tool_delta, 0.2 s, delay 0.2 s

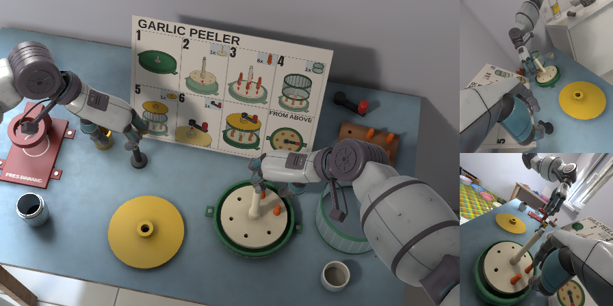R 94 1308 531, -13 99 7, -93 -15 34, 25, tips 22 35 153, 29 80 155, 6 81 154. L -233 1232 605, 1 100 0, -100 1 8, 32, tips 22 -32 153, 30 -84 154, 6 -85 154. Camera 1387, 0 91 42, 100 0 0

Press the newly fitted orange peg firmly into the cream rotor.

R499498511500500500499t500500500i501500500m500500500 L500500501500500500499t499501500i500500500
